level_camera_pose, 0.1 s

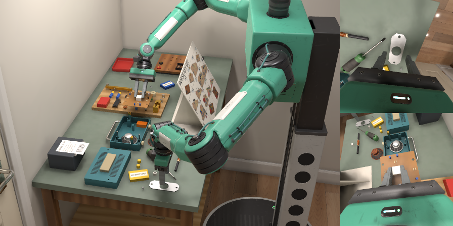R -137 1113 1823, -14 71 -69, -98 0 21, 23. L -22 1193 1365, 0 100 0, -21 0 -98, 56. Base. Camera 1245, 0 55 83, 100 0 0
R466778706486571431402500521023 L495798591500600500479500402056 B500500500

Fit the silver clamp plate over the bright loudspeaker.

R466778706486571431402500521000 L495800591
